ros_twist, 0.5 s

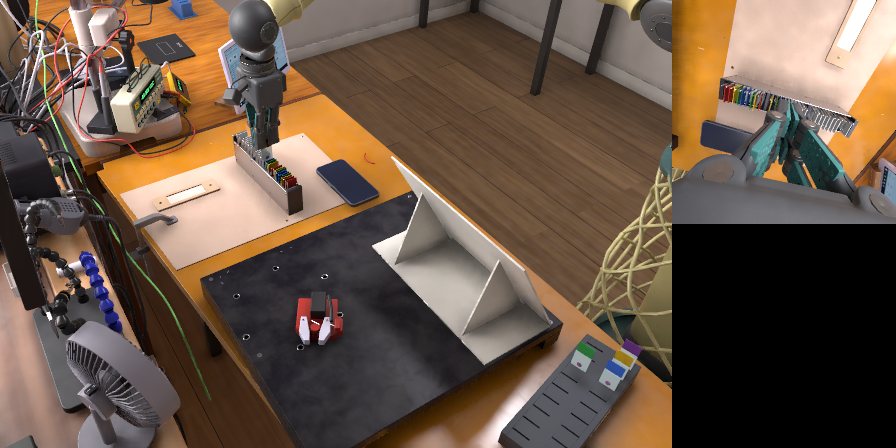R 630 -702 129, 0 0 -100, -5 -100 0, 0. Base. Camera 1157 195 824, -46 -59 -67, -78 62 -1

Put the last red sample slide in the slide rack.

twist: {linear: {x: -0.001, y: 0.000, z: -0.049}, angular: {x: 0.00, y: 0.00, z: 0.00}}
gripper: {position: 0.000}
cmd_vel: {linear: {x: 0.000, y: 0.000}, angular: {z: 0.000}}
